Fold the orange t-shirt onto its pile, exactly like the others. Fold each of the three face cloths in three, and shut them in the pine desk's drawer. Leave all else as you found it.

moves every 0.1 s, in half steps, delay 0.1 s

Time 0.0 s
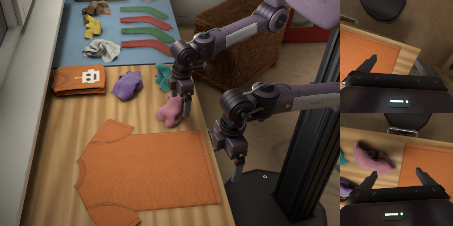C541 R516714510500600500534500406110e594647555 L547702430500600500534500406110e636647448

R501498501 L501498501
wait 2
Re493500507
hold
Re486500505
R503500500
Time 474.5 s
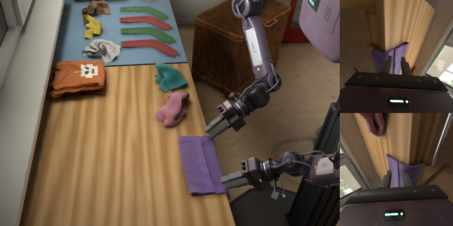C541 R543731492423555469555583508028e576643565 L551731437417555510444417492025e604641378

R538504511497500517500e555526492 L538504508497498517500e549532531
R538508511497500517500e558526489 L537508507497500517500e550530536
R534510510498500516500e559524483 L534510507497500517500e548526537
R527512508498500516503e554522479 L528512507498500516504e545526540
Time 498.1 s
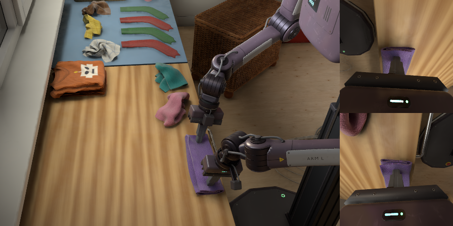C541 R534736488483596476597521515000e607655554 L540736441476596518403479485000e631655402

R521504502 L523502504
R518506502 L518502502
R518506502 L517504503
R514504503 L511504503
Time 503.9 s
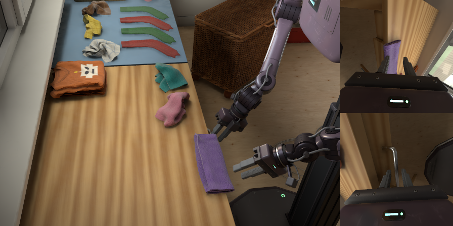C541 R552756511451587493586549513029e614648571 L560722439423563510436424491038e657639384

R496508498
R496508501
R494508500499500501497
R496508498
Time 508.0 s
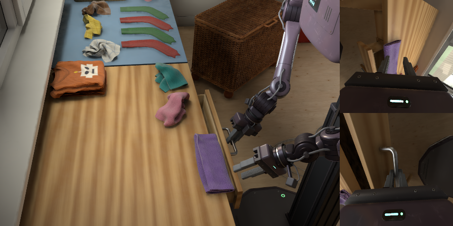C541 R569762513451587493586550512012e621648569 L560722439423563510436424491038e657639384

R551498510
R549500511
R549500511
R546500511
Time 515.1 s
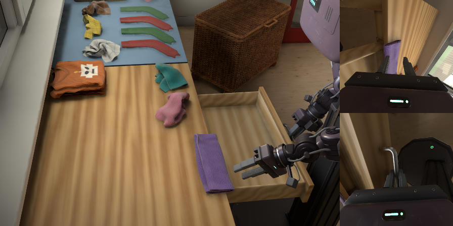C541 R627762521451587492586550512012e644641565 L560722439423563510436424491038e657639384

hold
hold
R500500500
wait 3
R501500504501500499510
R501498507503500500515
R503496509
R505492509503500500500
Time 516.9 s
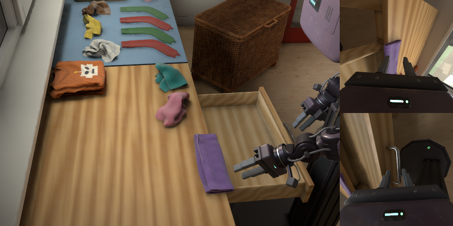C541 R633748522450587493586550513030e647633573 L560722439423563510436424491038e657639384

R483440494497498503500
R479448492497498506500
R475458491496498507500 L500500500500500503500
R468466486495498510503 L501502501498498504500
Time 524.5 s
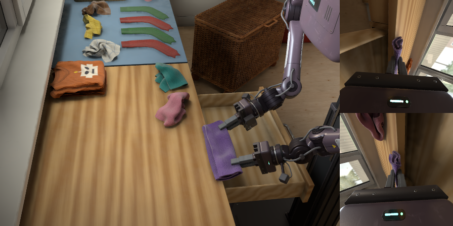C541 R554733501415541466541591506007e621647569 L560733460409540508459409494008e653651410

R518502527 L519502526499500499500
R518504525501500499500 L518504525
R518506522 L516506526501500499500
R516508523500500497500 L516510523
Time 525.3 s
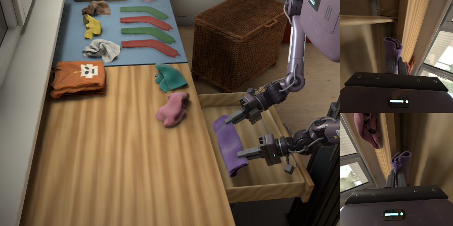C541 R560737512416543466543590507007e624644574 L567736471410542508457410494008e654652419

hold
L501500499
R500500497
hold
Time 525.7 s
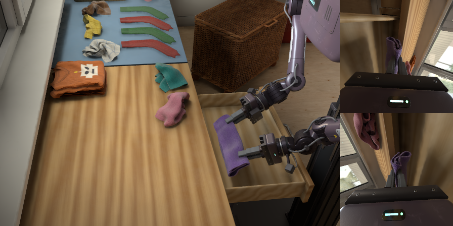C541 R561737513416543467544590507007e624643575 L567737471410543508457410494008e654652421

hold
hold
hold
hold
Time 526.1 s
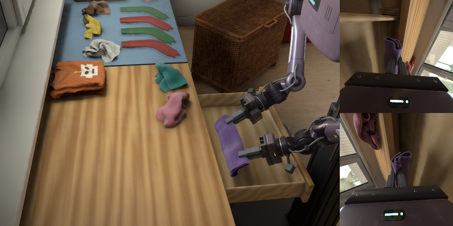C541 R561737513416543467544590507007e624644574 L567737471410543508457410494008e654652421

hold
hold
hold
hold
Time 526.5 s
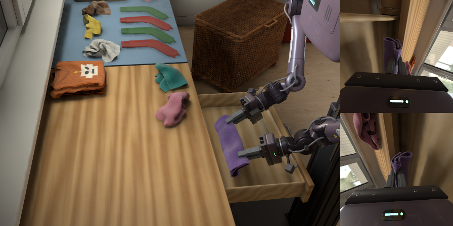C541 R561737513416543467544590507007e624644574 L567737471410543508457410494008e654652421

hold
R493508498500500497500 L493510501500500497500
R486518500 L484520501502500496500
R482522501500500497500 L480522499502500496500
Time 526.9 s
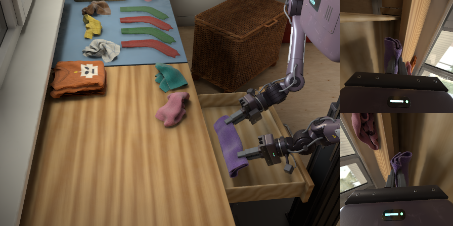C541 R560738513417544467545589507007e624644574 L566739472410544508456411494008e653652421

R482520501502502496500 L482522501500500494500
R480520499502502496500 L482520501502500496500
R480518499500500494500 L483520499502500496500
R480518499 L482518498500500494500
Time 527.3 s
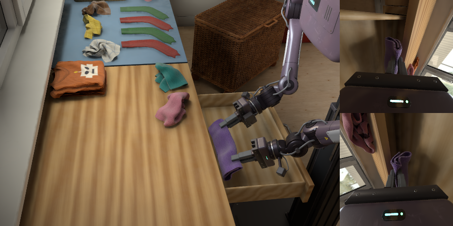C541 R556743513418547467547588507007e622646572 L562743472412547508453412493008e649654424

R480516499502500496500 L480516499500500494500
R482516498502500493500 L479516501500500494500
R479514501502500493500 L479514501502500493500
R479514501500500494500 L479514498503500494500
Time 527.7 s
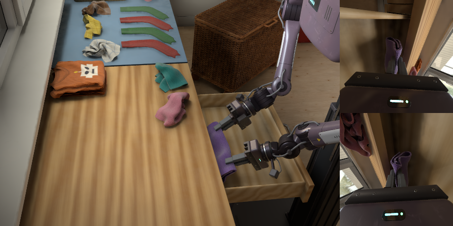C541 R551747513420550468551586507007e619647571 L557747472414550508449414493008e645655425

R480514499500500494500 L482516498502500496500
R483516497502500493500 L483516497500500494500
R487518495502500493500 L486516497502500493500
R492518497502500493500 L492518497502500493500
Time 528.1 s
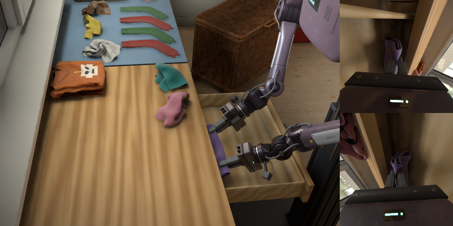C541 R547751513422554468555583507007e616648570 L553751472416554509445417492008e641656426

R496518498502500493500 L496520498502500493500
R504518499502500493500 L504520499502500493500
R514520500502500493500 L513520499500500492500
R518518502502500490500 L518518502502500490500
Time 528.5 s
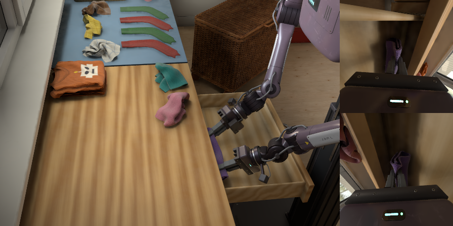C541 R547756513425558469559580508007e615649567 L553756472420559509440420491008e638657428

R520516501502500490500 L520516503502500490500
R518514502502500493500 L520516501502500493500
R517514501502500493500 L517514501502500493500
R517512501500500492500 L516512502502500493500
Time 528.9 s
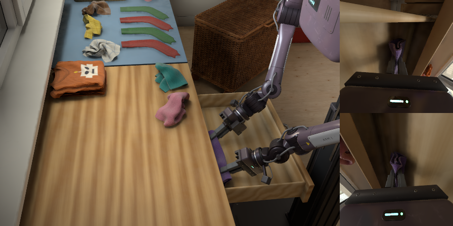C541 R550759514428562469563577509007e615649567 L556759472423563510436424490008e638656428

R514510500500500492500 L514508500500500494500
R510504502 L511504500
L504500499500500497500
L501500499
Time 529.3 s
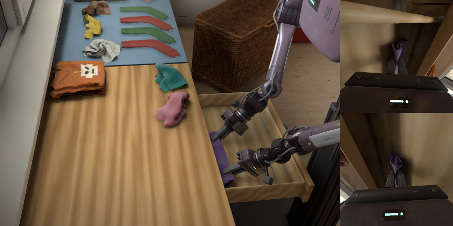C541 R552761514431565469566574509007e615649568 L558761473425566510434426490008e639656428

R501500499
hold
hold
R508494500501498501500 L508492500500500503500
R517488501501498504500 L516488502500500506500
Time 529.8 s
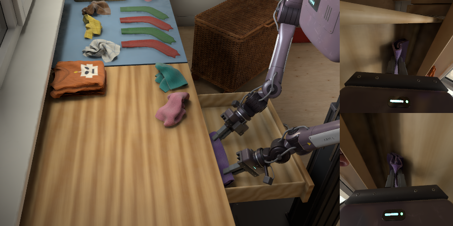C541 R552761514431565469566574509007e615649568 L558761472426566510433426490008e639656428

R520488501 L518488502500500506500
R517490501498500504500 L518490502500500506500
R518494502500500506500 L520496501500500506500
R520498501 L518498502
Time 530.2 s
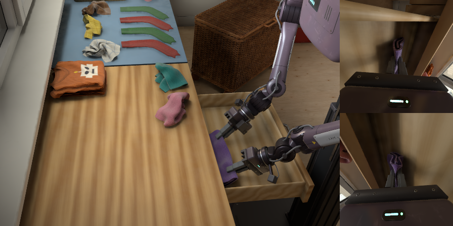C541 R556759514429563469564576509007e617648569 L562759473423563510436424491008e642656428

R517500501500500503500 L517498503500500503500
R516500502 L517500501500500503500
R518500502500500503500 L518500502500500503500
R518498502500500503500 L518500502500500503500
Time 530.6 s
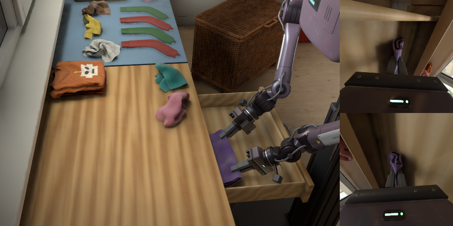C541 R559759515428562468562578509007e620648568 L565759474422561510438422491008e643655429

R511498500500500503500 L511498500500500503500
hold
hold
hold
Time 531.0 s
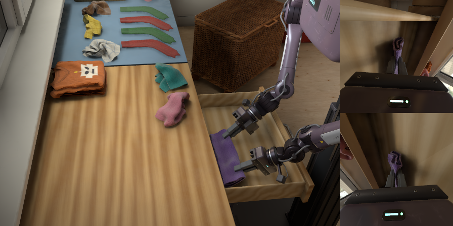C541 R562759515427560468561579509007e621648568 L568758474421560510439421491008e644655430

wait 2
R500498497 L500500497
hold
R500500497
hold
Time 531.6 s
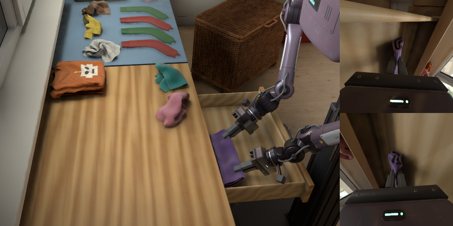C541 R561758515427560468561579509007e621648568 L568759474421560510439421491008e644655430

hold
hold
R504502499 L504502499
R508504500 L507506499
R510506502 L508506500
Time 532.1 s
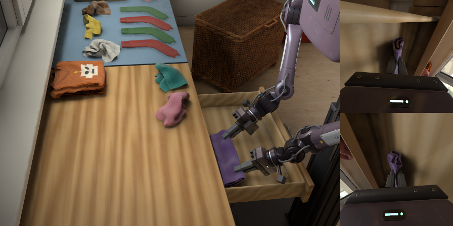C541 R562759515427560468561579509007e621649567 L568759474421560510439421491008e644655430

R510508502 L508506500
R508508500 L508508500
R506508500 L506508500
R506508500 L506508500
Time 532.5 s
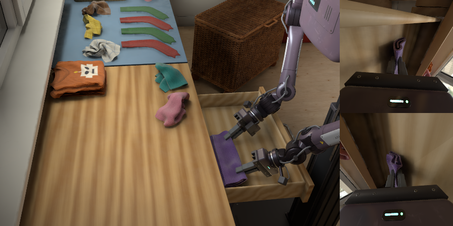C541 R564761515427560468561579509007e622650565 L570761474421560510439421491008e643655432

R504508499 L504508499
R506508500 L504510499
R504508499 L504510502
R504510499 L506510500
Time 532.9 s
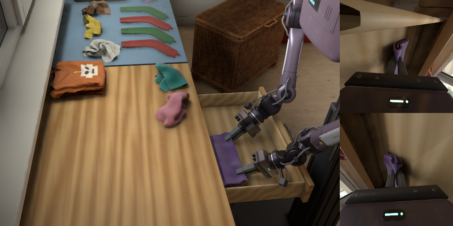C541 R565763516427560468561579509007e622650563 L571763474421560510439421491008e641655433

R503510500 L504508499
R503510500 L503510500
R503510497 L503510500
R501498499 L501500499
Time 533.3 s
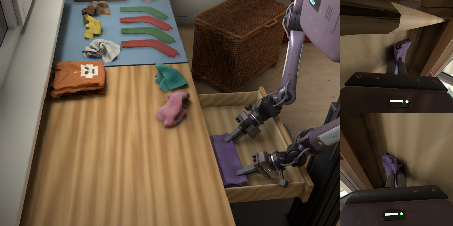C541 R565764516426559468560579509007e622651561 L571764474420560509440421491007e639655436

hold
hold
hold
hold
hold
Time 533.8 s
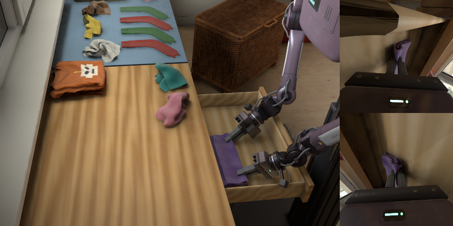C541 R565764516427560468561579509007e622651561 L571764474421560509439421491008e640655435

R500498500502500496500 L499496501500500497500
R500496503500500492500 L496494504500500492500
R498496504500500492500 L496494504502500493500
R494498503502500493500 L494496503503502494500
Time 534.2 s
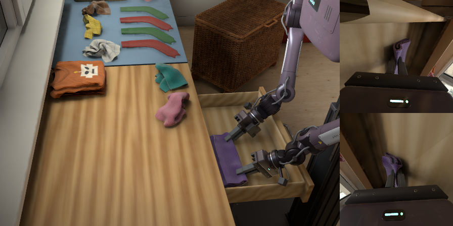C541 R565764516429563469564577509007e622650564 L570764475423563509436423491008e641655434

R487500501 L489498502502502496500
R482500501500500497500 L480498502
R476500501 L476498501
R472500502 L473500501
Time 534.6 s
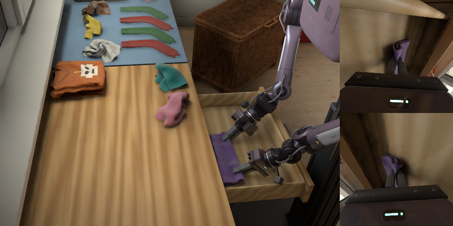C541 R562763517430565469566575509007e620649566 L567763476424564511435425491008e641655432

R470500500 L472500499500500497500
R470500500501500499500 L472500499
R472500499 L472500499
R472498499 L474498502
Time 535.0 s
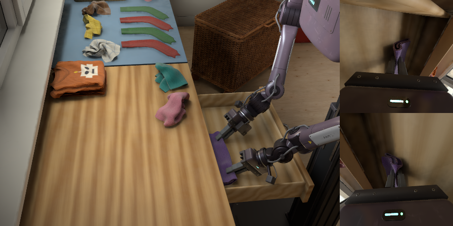C541 R555763517431565469566575510007e617650567 L561763476425565510434425491008e637656432

R473500501 L473498501
R473500501 L472500499
R472500499 L472500499
R472500499 L473498501
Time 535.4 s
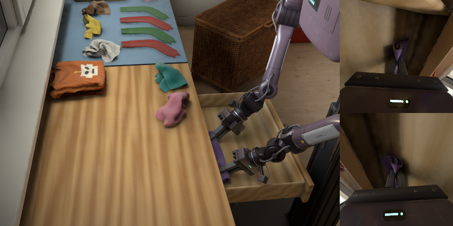C541 R548763517431565469566575510007e613650566 L554763476425565510434425491008e632657433

R477500499 L479500501
R482500501 L482500501
R492500500 L490498501
hold
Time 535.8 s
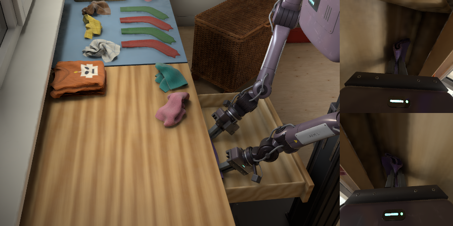C541 R544764518431565469566575510007e611650566 L549763477425565510434426491008e629657435

R508500500 L509500497
R514500500 L516500499
hold
hold
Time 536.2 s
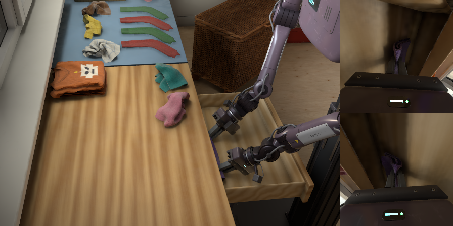C541 R545764518431565469566575510007e612650566 L551763477425565510434426491008e630657434

hold
R499496499500500497505 L499496499500498500505
R497492497500500497512 L496494498501498499512
R497490497 L496492498
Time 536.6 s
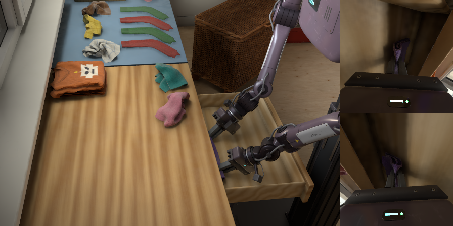C541 R545763518431566469567574509007e612650567 L550763477425566510434426490010e631657434

R499492499500498500517 L499494496500500500515
L504496499
R504496499500500500503 L506496500
R514496500 L513498502
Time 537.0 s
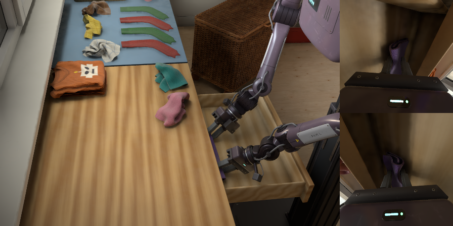C541 R545762517432566469567574510026e612649568 L551762476425566510434426490025e632657433

R523498504 L521498502
R525498504 L525498504
R525498501 L525498501
R524496502 L523496501
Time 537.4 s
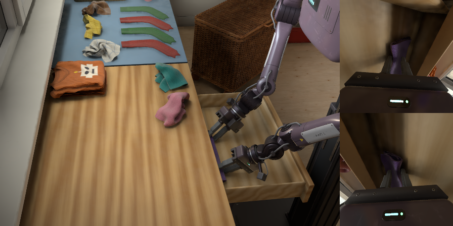C541 R550762518432566469567574510026e614648569 L555762477425566510434426490025e635656433

R523494504 L524494502
R524492502500500497500 L525492504501500499500
R524490502 L524490502502500496500
R523482501502500496500 L523484501502500496500
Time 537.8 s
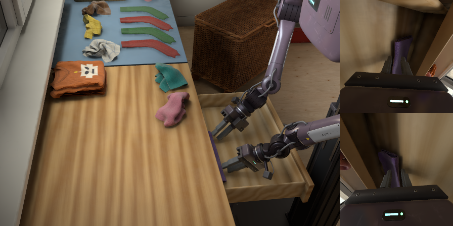C541 R554760519433567469568573510026e616647571 L560760478426566510433427490025e638656432

R523476501502500493500 L523478501500500494500
R521472502502500493500 L521472502502500493500
R518470502500500494500 L518470502502500493500
R511480500 L513480502
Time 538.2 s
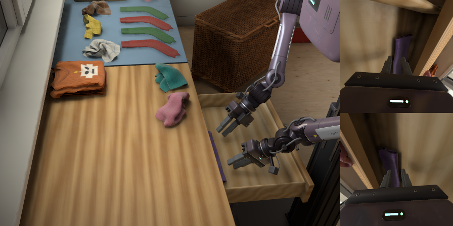C541 R559755520436570469571570511026e617643577 L564755479429570511429430489025e644655428

R504492499
hold
hold
hold
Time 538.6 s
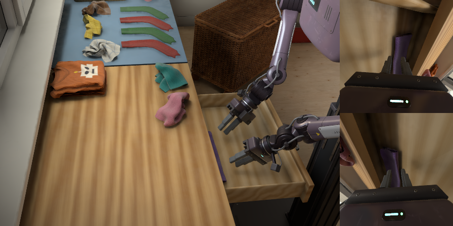C541 R559753520436571469572569510026e618641579 L565754479430571511429431489025e647654426

Le483506485
Le467510471
Le460510466
Le458510470
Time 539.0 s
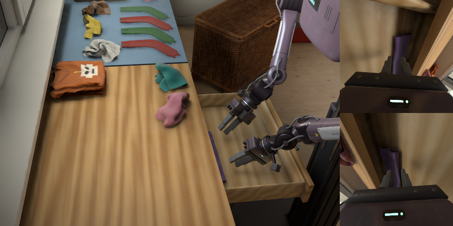C541 R559754520436571469571569510026e618641579 L565754479430570511429431489025e643655423

Le457508475
Le455506476
Le453504479
Le452502482
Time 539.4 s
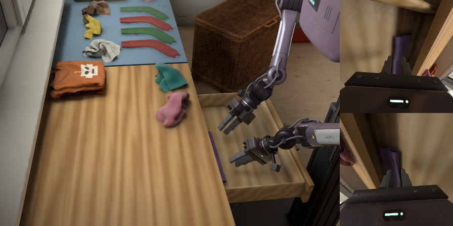C541 R559754520436571469572569510026e618641579 L565754479430571511429431489025e634657417

Le452502484
Le452500487
Le451498489
Le449496493
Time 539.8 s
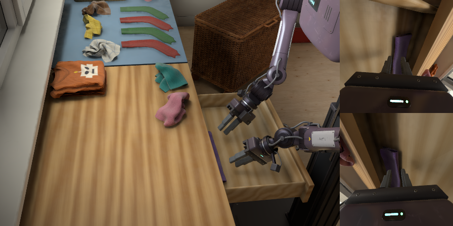C541 R559754520436571469572569510026e618641579 L565754479430570511429431489025e623658413

Le449496496
Le449494498
Le449492501
R504486502502500496500 L503486500500500497500e455490487
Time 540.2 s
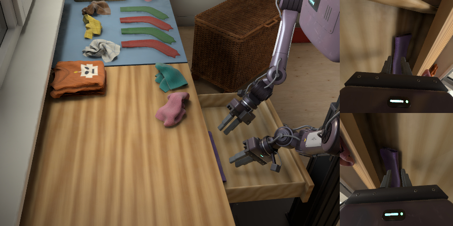C541 R559754520436571469572569510026e618641579 L565754479430570511429431489025e612657412

R507464504503500492500 L507464499503502492500e467486462
R507450507502500490500 L509450497505502487500e478482444
R505446509500500489500 L509448497503502486500e482482446
R504448510502500487500 L506448497503502486500
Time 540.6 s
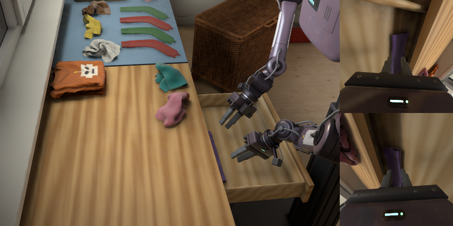C541 R560746521441575470576564511026e617636585 L566746478435575513424436488025e605653405

R501448513503500489500 L501446499503502486500
R498448516502500490500 L501448499505502485500
R498448516502500487500 L500448500508502485500
R494448520503500489500 L493448498509502483500
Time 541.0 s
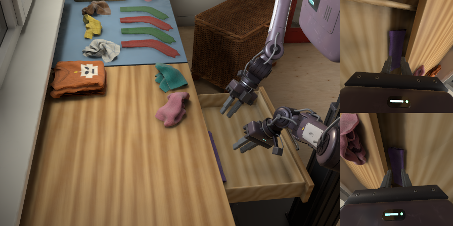C541 R560734525448581471581557512026e614626594 L567734478445582516417446488025e602649394

R485448525503500489500 L480446497509502480500
R474448530503500489500 L465444495509504480500
R466450534503502489500 L453444494511504479500
R462452536505502487500 L445448494511504479500
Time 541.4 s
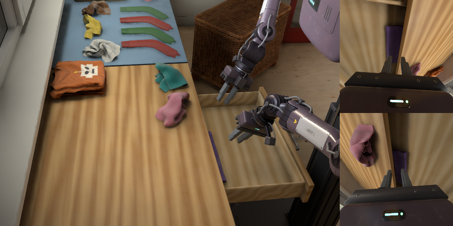C541 R556723531455585474586549513026e607614602 L561722478457587523410459487025e605645384

R461454534505500487500 L444452493511504479500
R459460530503500489500 L446458493511504479500
R461466526505502490500 L448468491509502480500e486518541
R461470520505502490500 L449472496508502482500e466514543
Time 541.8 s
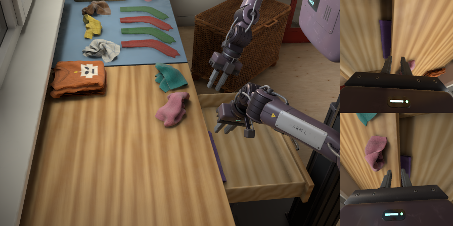C541 R547714538463590477590541513026e600601606 L548712477471591531404475486025e611648386

R461472517505500490500 L449474501508502485500
R461474517505500490500 L449478504509502486500e445500538
R460476516505500490500 L446478507509502486500e435492533
R459478511505500490500 L445482508508502485500
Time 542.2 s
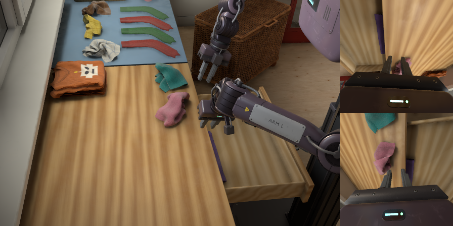C541 R536708543470594481593533514026e596599606 L534707477483591538402488486025e598649396

R456482509503502489500 L443486510506500486500
R467488506 L456490509506500489500
R486494502 L480494505
hold
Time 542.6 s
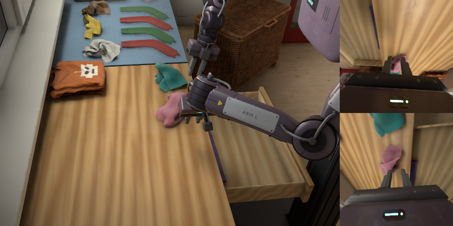C541 R529705545475595482595527514026e594603604 L525705479491591541401497485025e589647402

hold
hold
hold
R507506502494508508500
